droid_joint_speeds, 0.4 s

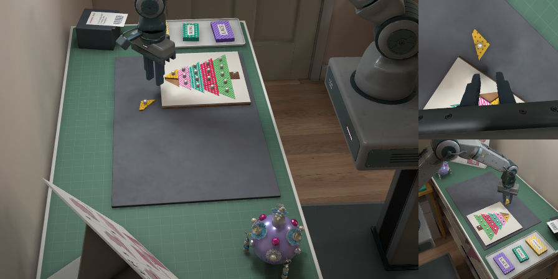R joints 12 45 8 87 -9 50 -46, 635 -71 65, -1 -1 -100, 71 -71 0, 25. Torso joints 546. Camera 600 1119 924, -7 -74 -67, -100 7 3

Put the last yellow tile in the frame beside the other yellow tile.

[-0.17, 0.14, 0.00, -0.20, -0.01, 0.05, 0.15, 0.78, 0.000]
